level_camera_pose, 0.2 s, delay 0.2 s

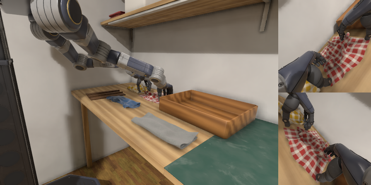R 154 283 898, 12 97 22, 46 -26 85, 79, tips 15 1 124, 21 95 126, 4 96 125, -13 94 122, -28 95 107. L 41 267 1039, 14 99 4, -94 14 -30, 55, tips 15 -12 125, 21 -82 126, 4 -81 125, -13 -82 122, -27 -81 111. Base. Camera 1070, 0 27 96, 100 -1 0
R538571474512597522546474585079t500500500i500500500m500500500r500500500l500500500 L510567510514599504406514470055t500500500i500500500m500500500r500500500l500500500 B500500500

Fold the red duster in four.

R538570473516594530545466582034t501534497i499482501m500489500r500494500l500495502 L510568509517598505406517470042t500494500i500508500m500508500r500508500l499491498
